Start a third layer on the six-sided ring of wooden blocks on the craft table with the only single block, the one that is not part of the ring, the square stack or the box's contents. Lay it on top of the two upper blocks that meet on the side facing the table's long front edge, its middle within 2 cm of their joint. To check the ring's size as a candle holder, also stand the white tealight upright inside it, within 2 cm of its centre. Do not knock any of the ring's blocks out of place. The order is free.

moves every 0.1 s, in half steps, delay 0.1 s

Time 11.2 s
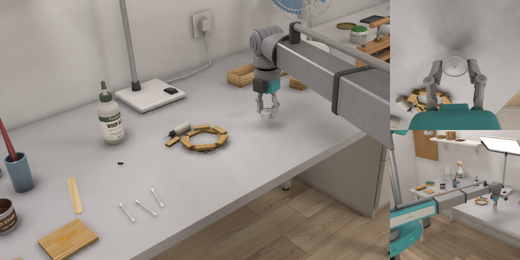C529 R534630510500600501571500429036e544582488

R397500472501486502500
R398500469500486500500
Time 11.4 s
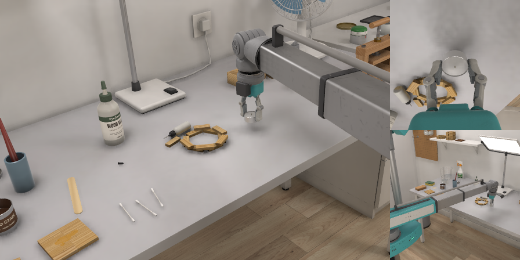C529 R523630507500600501574501432036e534582485

R398500471500486500500
R401500472500488500500
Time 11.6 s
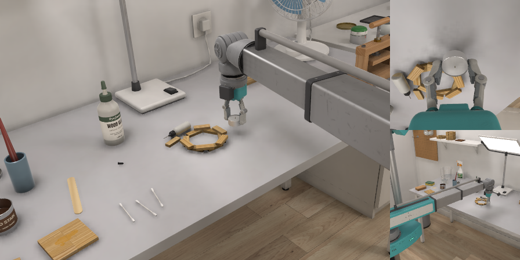C529 R512631504500600501577501436036e524582482

R409500476498488501500
R427500479498490501500
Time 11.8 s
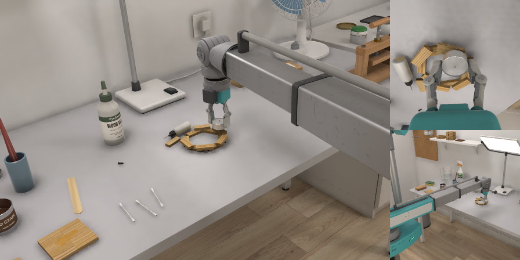C529 R501630501500600501580500440036e515582480

R447500486501494502500
R471500492
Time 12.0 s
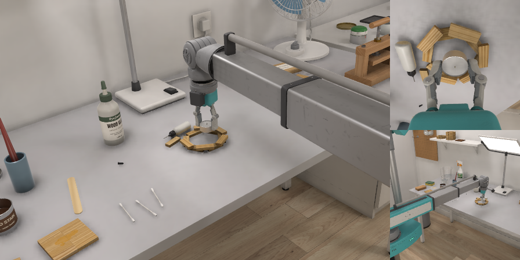C529 R494631499500600501582500443036e507582478

hold
hold
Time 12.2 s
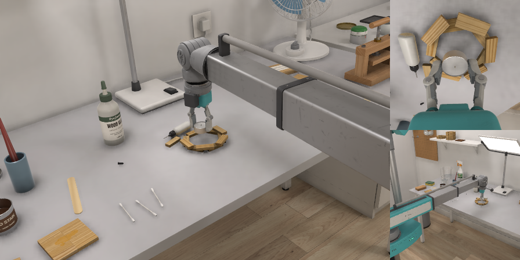C529 R492630499500600501582501443036e504582477

hold
R505500496
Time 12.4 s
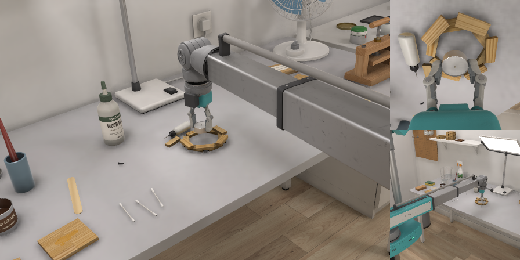C529 R492630499499600501582501443036e504582477

R508500493
R506500493
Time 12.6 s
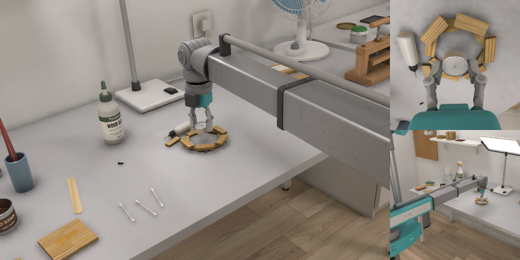C529 R492630498499600501582501443036e505582477

R504500499
hold
